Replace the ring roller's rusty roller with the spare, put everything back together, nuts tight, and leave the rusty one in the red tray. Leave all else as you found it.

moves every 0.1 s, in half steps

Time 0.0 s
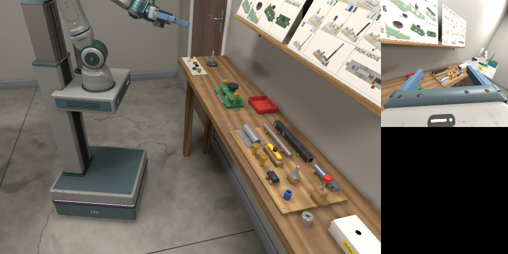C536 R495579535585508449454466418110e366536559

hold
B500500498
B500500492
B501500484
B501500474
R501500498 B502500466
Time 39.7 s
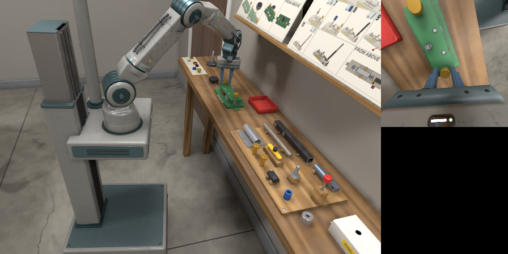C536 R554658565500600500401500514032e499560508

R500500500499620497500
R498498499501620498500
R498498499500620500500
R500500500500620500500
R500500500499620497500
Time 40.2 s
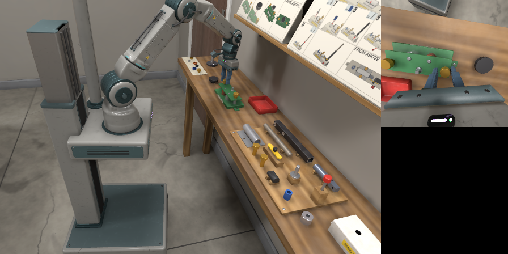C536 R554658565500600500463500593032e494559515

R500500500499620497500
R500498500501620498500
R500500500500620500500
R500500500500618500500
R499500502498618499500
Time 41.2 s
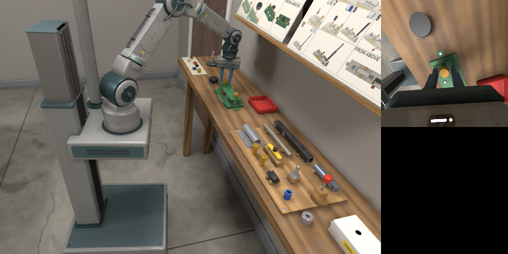C536 R554658565500600500599500486032e484559528

R500500500498620499500
R500500500499620497500
R500498500499612497500
R498498499500574500500
R500500500500530500500
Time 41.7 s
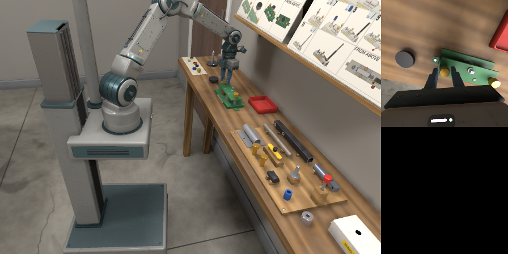C536 R554657565500600500555500417032e480561535

hold
R500500500500500500482
hold
hold
hold
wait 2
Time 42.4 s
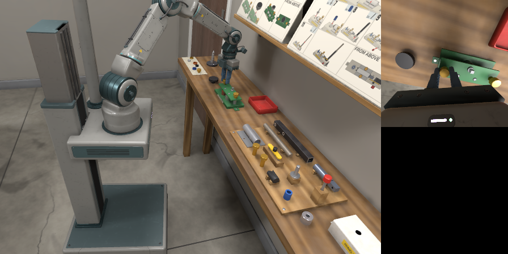C536 R554658565500600500555500416024e480561535

R501500498500454500500
R501500498500408500500
R501500498500382500500
R501500498499382502500
R501500498499382502500
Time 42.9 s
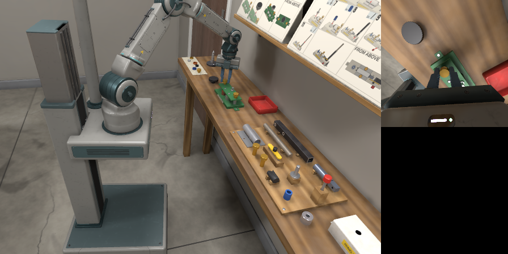C536 R554657565500600500598500482024e483560530

R501500498499382502500
R501502498501382503500
R501502498501382503500
R501502498499380502500
R501502498499380502500
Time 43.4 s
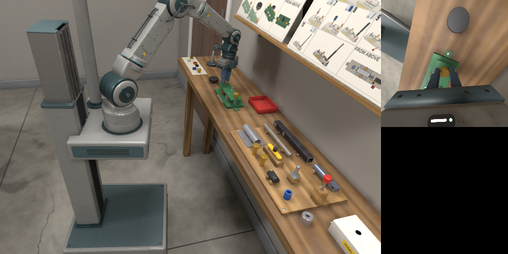C536 R554657565501600500573499568024e487558523

R501502498499382504500
R501502498499382504500
R501502496499382504500
R503502497499382502500
R503502497499382502500
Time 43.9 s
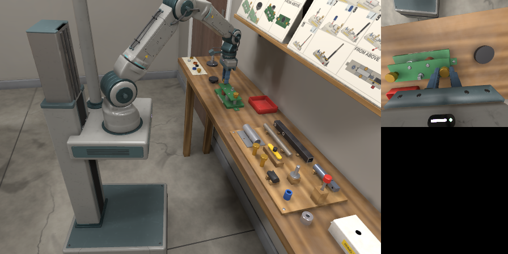C536 R553657565501600500469500595024e492558517

R503502497499382502500
R503502497499382502500
R503502499499382502500
R503502499499380502500
R503502499499380502500
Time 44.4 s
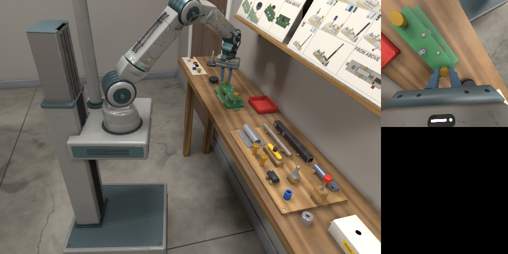C536 R553657565501600500402501522024e497559510

R503502497499382502500
R503502497499382502500
R503502497499382502500e529516469
R503502497499382504500
R501502496499382504500
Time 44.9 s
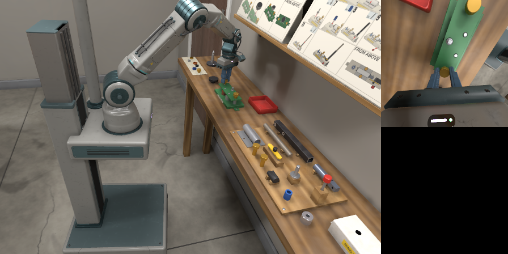C536 R554657566501600500431501428024e503562503

R501502496499382504500
R501502496499382502500
R501502496499382502500
R501502496497380501500
R501502496497380503500
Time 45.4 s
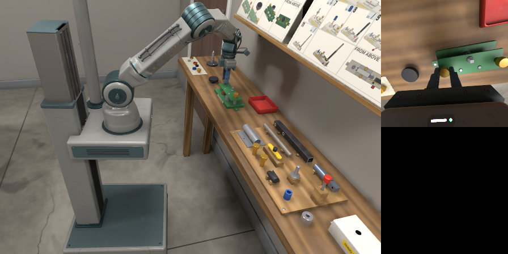C536 R553657566501600501527500404024e509566497

R501502496497382503500
R501502496497390501500
R502496494499428502500
R501492496499470502500
R501492496
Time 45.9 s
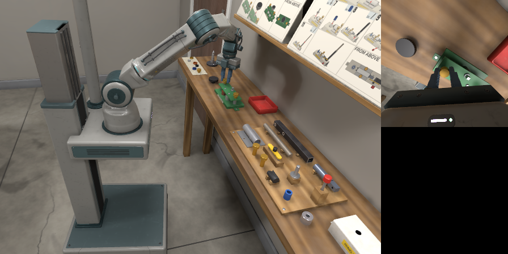C536 R554656565500600500579500438024e513571493

R501494496
hold
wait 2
R499500502
R497498503500504500500
R485488508500530500500
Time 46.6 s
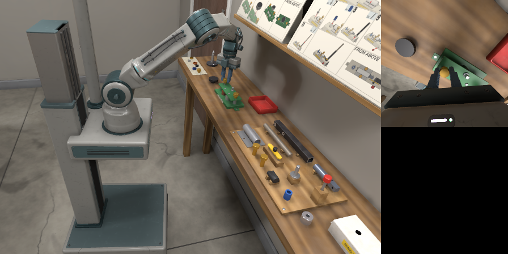C536 R554655565500600500578500437024e513570493

R468480513501560498500
R448486519499586497500
R434502523499602497500
R430520528498610499500
R434534527501612498500
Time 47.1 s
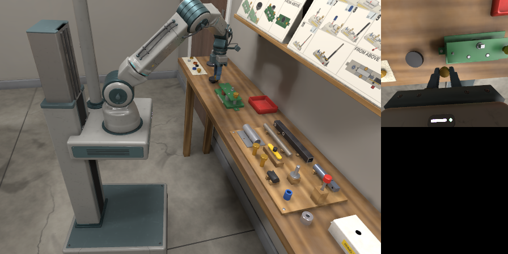C536 R541655570500600500516500401024e504561500

R448550519501610498500
R462560513501606498500
R479556506500586500500
R491544503500562500500
R498528499500534500500
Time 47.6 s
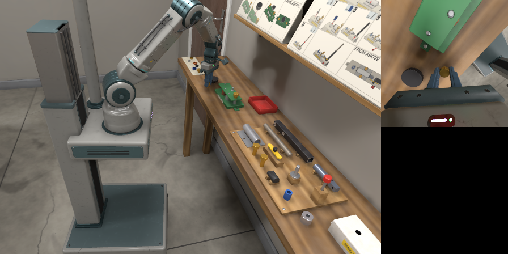C536 R532668574500600500440500420024e499561509

R500518500
R500510500
R500506500500500500512
hold
hold
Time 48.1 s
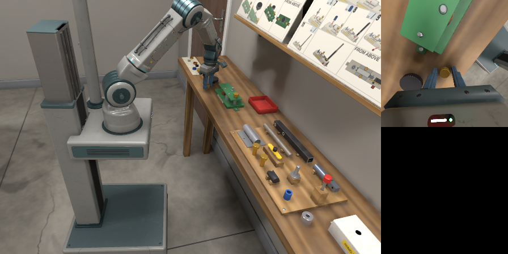C536 R532671574500600500435500424036e500562510

hold
hold
hold
R500482500
R500466500501506498500
R501456498501538498500
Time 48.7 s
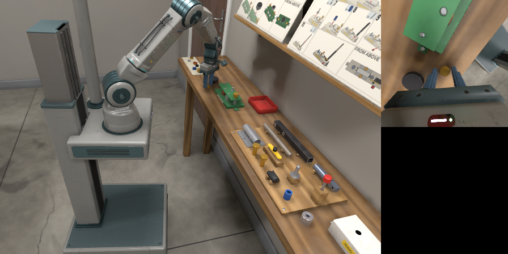C536 R532667574500600500434500424036e498560509

R502456494500576500500
R508458490500602500500
R512460483501610498500
R516466478499610497500
R519472473498610499503
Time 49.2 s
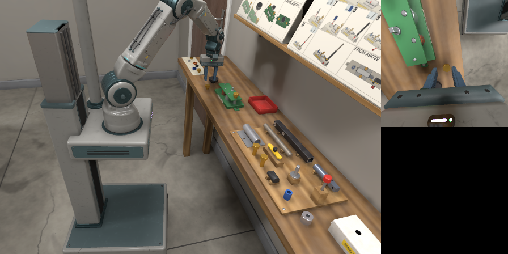C536 R535657571501600500400501496036e490553510

R522478471500612500500
R523480468500612500500
R524484466501610498500
R524486466499610497500
R524490466499612497500
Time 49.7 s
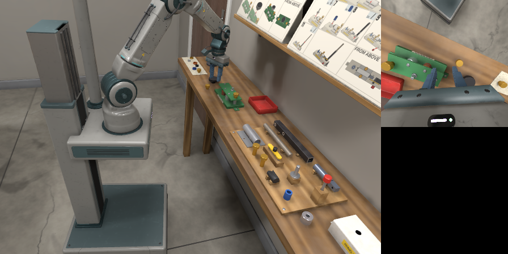C536 R540653563500600500432500574039e484550510

R524492466500612500500
R526494464500610500500
R526494464500610500500
R526494464499610497500
R524496466499612497500
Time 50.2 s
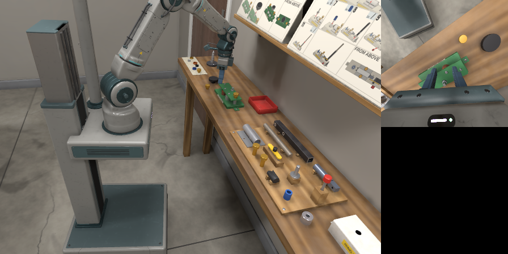C536 R547651554500600500532500595039e482550512

R524498464501612498500
R526498464500610500500
R526500464500610500500
R526500466498610499500
R524500464498612499500
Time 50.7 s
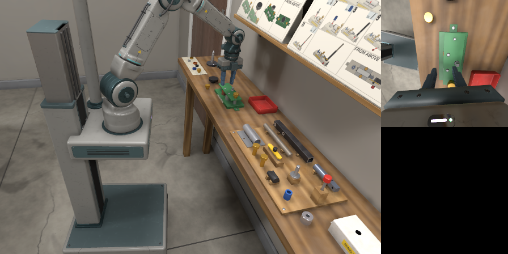C536 R553651545500600500596500527039e482550514

R526500464499612497500
R526500464501612498500
R526500466501610498500
R526500464500610500500
R524504466498608499500
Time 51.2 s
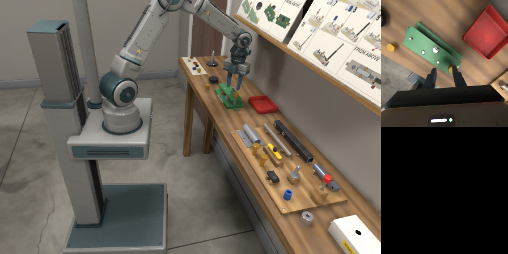C536 R560651536500600500577500436039e483552518

R519508473498594499500
R512512483500572500500
R508510490500542500500
hold
hold
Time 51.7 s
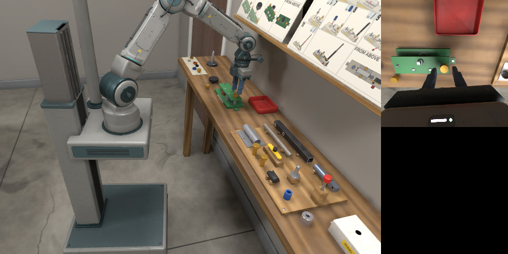C536 R563653531500600500533500406039e484555521

R499500502500500500500
hold
hold
hold
R498510499
R498522499
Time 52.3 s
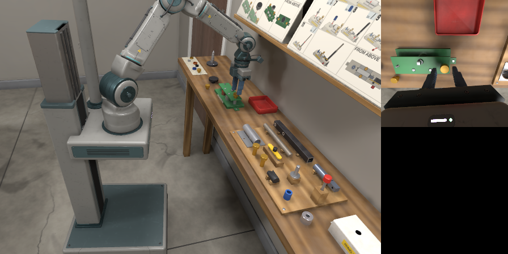C536 R562654531500600500533500406039e484555521

R500528500
R500524500
R501514498
R501506498
hold
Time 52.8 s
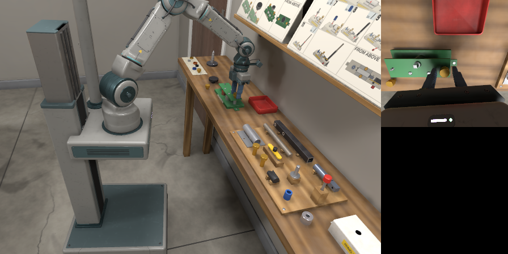C536 R563658531500600500533500406039e486557522

hold
R500500500500500500475
hold
hold
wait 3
R500500500500454500500
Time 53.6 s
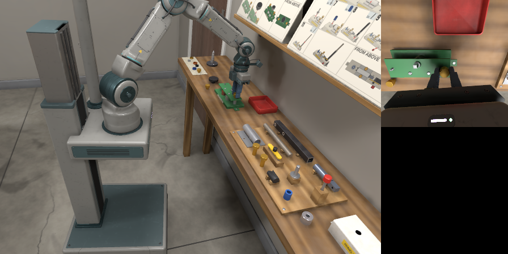C536 R563658531500600500533500406024e486557522

R501500498500406500500
R501500498500380500500
R501500498502380501500
R501500498502380501500
R501500498502380501500
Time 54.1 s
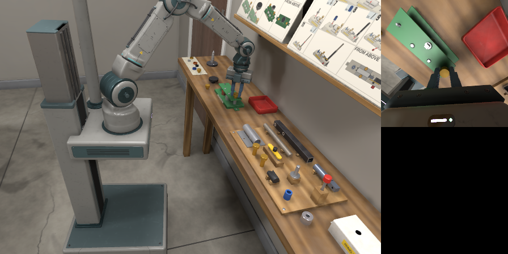C536 R562658531501600500596499470024e488555515

R501500498501380503500
R501500498501380503500
R501502498501380503500
R501502498499380502500
R501502496499380502500e518500464
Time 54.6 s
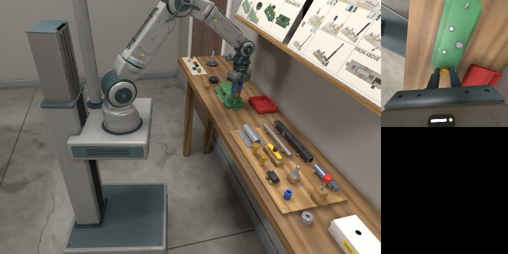C536 R562658531501600500574499568024e491553507

R501502496499380502500
R501502496499380502500
R501502496499380502500
R501502496499380504500
R503502497499380504500
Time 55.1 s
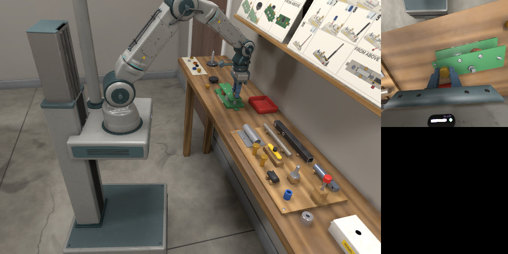C536 R562658531501600500478500598024e494553499

R503502497499380502500
R503502497500380500500
R503502497500380500500
R503502497499380502500
R503502497501380503500
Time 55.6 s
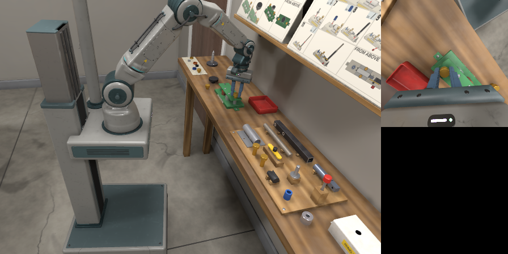C536 R562658531501600500405501530024e498555492

R501502496501380503500
R501502496501380503500
R501502496499380502500
R501502496499380502500
R501502496499380502500
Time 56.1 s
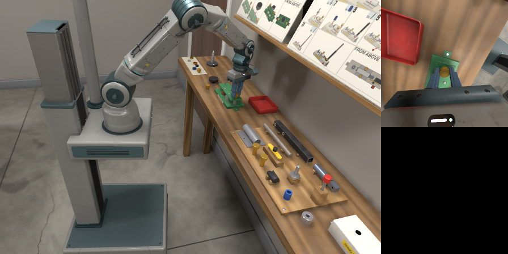C536 R562658532501600500426501433024e502557483

R501502496499380504500e526524460
R501502496499378504500
R501504496499380504500
R502504494499388502500
R502504494499424502500
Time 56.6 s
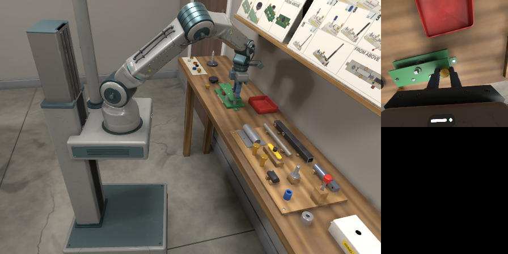C536 R562658532501600500520500402024e507562474

R502504494499466502510
R502504494497496501509
R501502496499514502500
R499500502500552500500
R500500500501592498500
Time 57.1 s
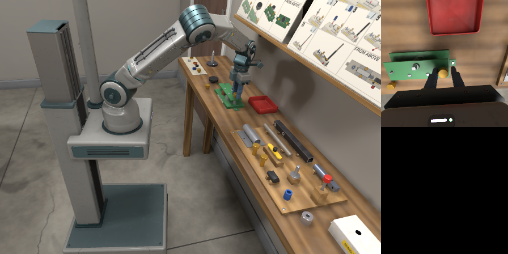C536 R563658531500600500521500402033e507563474

R497500501499614497500
R497500501498620499500
R499498502498620499500
R499498502501620498500
R500498500501620498500
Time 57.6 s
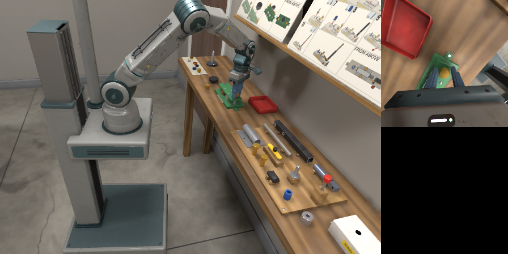C536 R563658531500600500428500431033e502558483

R499500497500620500500
R500500500498620499500
R500500500498620499500
R499498502499620497500
R500500500499620497500
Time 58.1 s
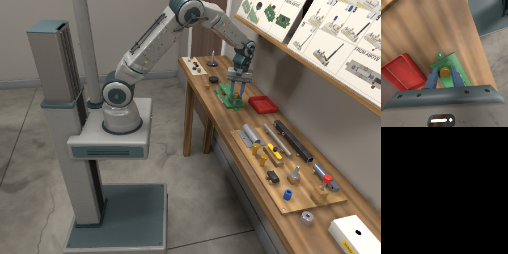C536 R563658531500600500404500528033e498555491

R500500500500620500500
R500500500500620500500
R501500498500620500500
R497500501498618499500
R500500500498620499500
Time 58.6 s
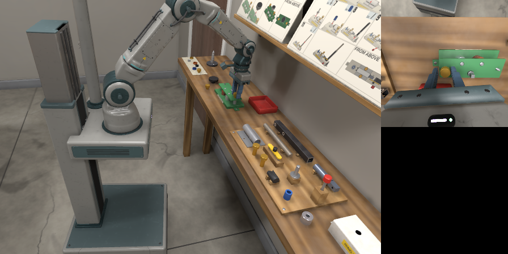C536 R563658531500600500476500597033e495554499

R500500500499620497500
R500498500499620497500
R500498500501620498500
R500500500500620500500
R500500500500620500500
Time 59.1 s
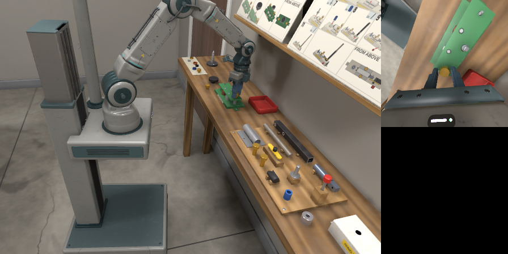C536 R563658531500600500572500569033e491553507

R499500502498620499500
R500500500498620499500
R500500500498620499500
R500500500501620498500
R499500502501618498500
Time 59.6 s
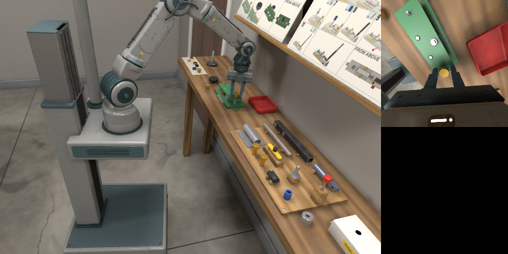C536 R563658531500600500596500472033e488554515

R498500499498618499500
R500500500498620499500
R500500500498612499500
R500500500500574500500
R500498500500530500500
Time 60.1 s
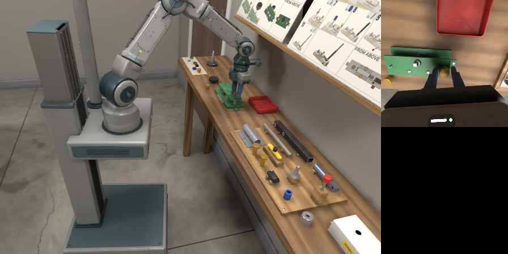C536 R563658531500600500536500407033e486557522

hold
R501500498500500500481
hold
hold
hold
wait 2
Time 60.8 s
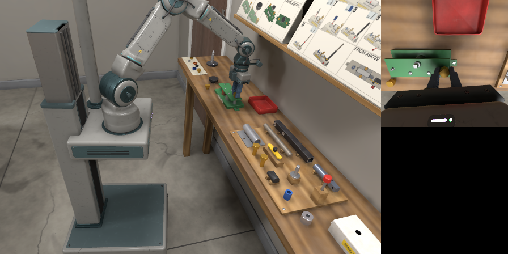C536 R563658531500600500533500406024e486557522

R500500500500454500500
R500500500500406500500
R501500498500380500500
R501500498502380501500
R501500498502380501500
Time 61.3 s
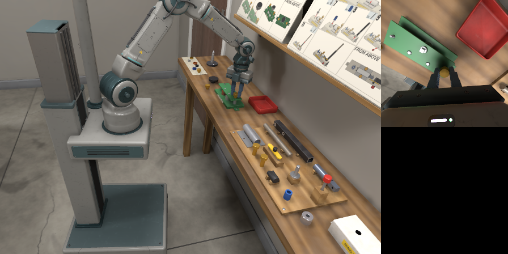C536 R562658531500600500587499451024e487555517

R501502498501380503500
R501502498501380503500
R501502498501380503500
R501502498501380503500
R501502496499380502500
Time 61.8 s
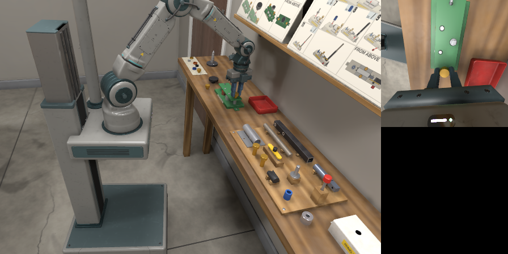C536 R562658531501600500586499551024e490553509

R501502496499380502500
R501502496499380502500e519500462
R501502496499380502500
R501502496499380502500
R501502496499380502500
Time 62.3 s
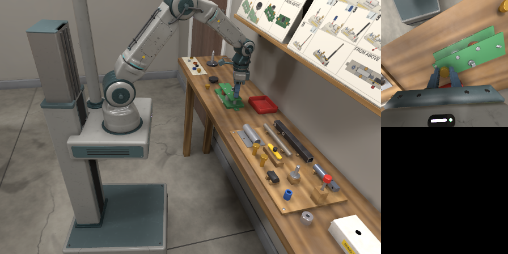C536 R562658531501600500499500600024e494553500

R503502497499380502500
R503502497499380502500
R503502497499378502500
R503502497499378502500
R503502497499380502500
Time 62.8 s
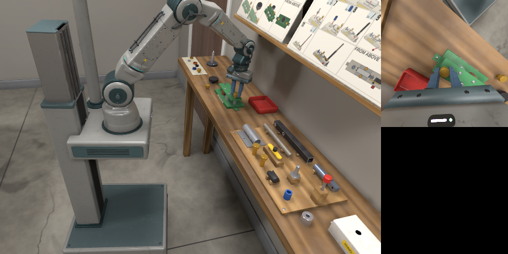C536 R562658531501600500413500549024e497554493

R501502496499380502500
R501502496499380502500
R501502496499380502500
R501502496499380502500
R501502496499380504500
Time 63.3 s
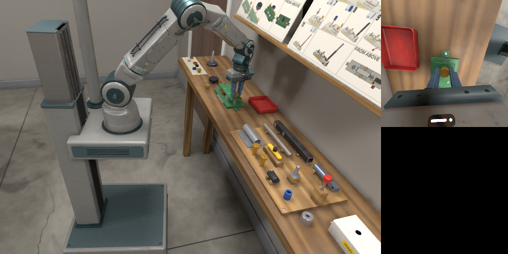C536 R562658532501600500414501449024e501556485

R501502496499380504500
R501502496499380504500
R501504496499380504500
R501504496499380504500
R501504496499386502500
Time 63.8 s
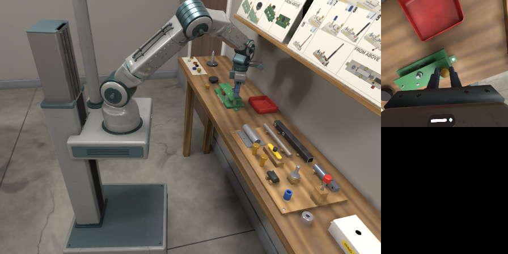C536 R562657532501600500501500400024e506561477

R502504494499424502500
R502504494499468502510
R502504494499496502509
R502504494500512500500
R500500500500552500500e494494511
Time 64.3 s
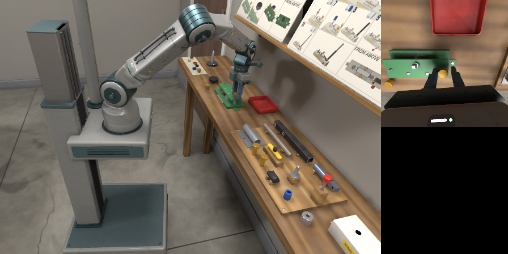C536 R563658531500600500533500406033e507563474

R499498502498592499500
R499500502498616499500
R497500501499620497500
R497500501499620497500
R500498500501620498500
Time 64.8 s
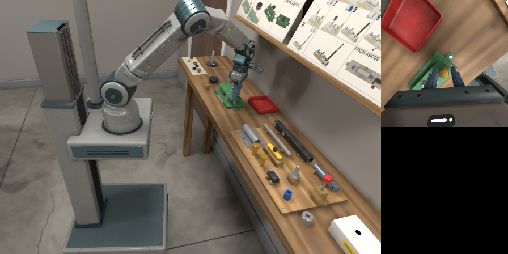C536 R562658531500600500443500418033e503558481

R500498500500620500500
R501498498500620500500
R500500500498620499500
R500500500499620497500
R499500502499620497500
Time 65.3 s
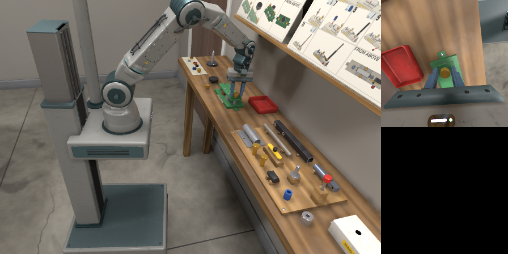C536 R563658531500600500400500508033e499555490

R500500500500620500500
R500500500500620500500
R500498500498620499500
R497498501498620499500
R500500500498620499500
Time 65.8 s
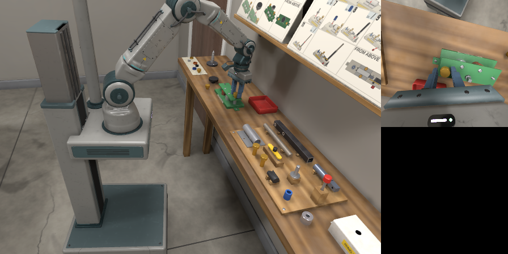C536 R563658531500600500457500590033e495554498

R501500498501620498500
R500500500501618498500
R497500501498618499500
R500500500498620499500
R500500500498620499500
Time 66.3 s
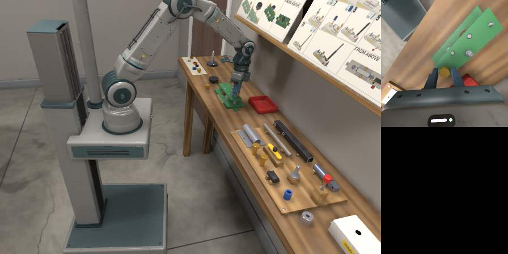C536 R563658531500600500556500583033e492553505

R500500500501620498500
R500500500501620498500
R500500500498620499500
R500500500498620499500
R499500502498620499500
